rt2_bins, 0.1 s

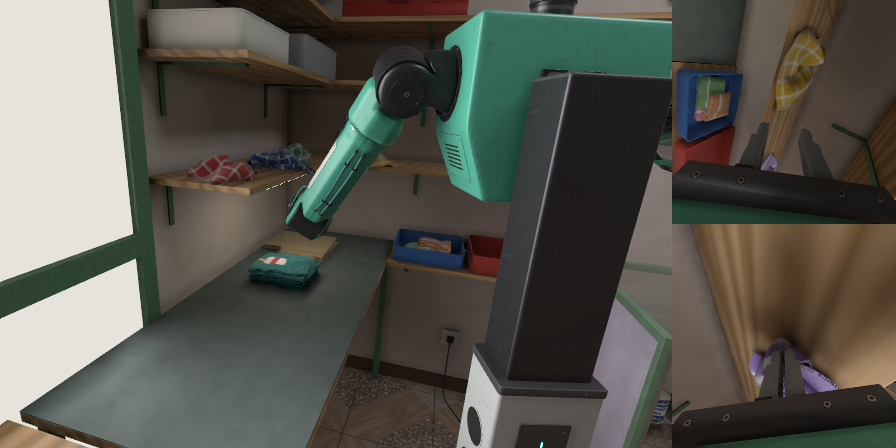R 758 -308 1236, 64 28 -71, -73 -8 -68, 4. L 664 223 1289, 85 -32 -41, 44 1 90, 37. Base. Camera -681 382 1387, 96 -3 -28, -1 -100 5

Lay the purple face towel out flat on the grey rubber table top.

0 125 130 127 128 128 128 246 128 128 128 128 128 128 169 128 128 128
